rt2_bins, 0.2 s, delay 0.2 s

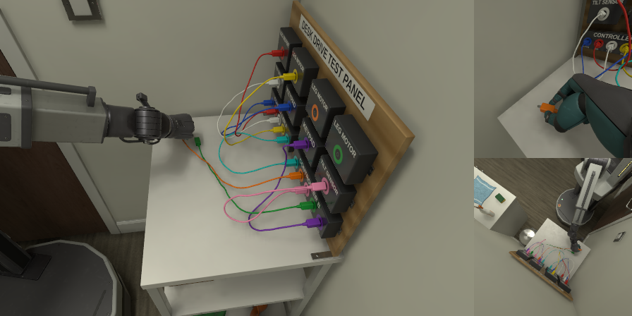R 485 482 43, -39 47 -79, 81 58 -6, 0, tips 15 35 121, 16 62 122, 7 32 73, -8 28 67, -17 30 58. Base. Camera 758 -191 644, -7 69 -72, 99 13 2

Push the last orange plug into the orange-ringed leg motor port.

0 141 108 145 128 130 99 255 128 128 128 128 128 128 128 129 126 128 129 126 128 128 128 128 128 128
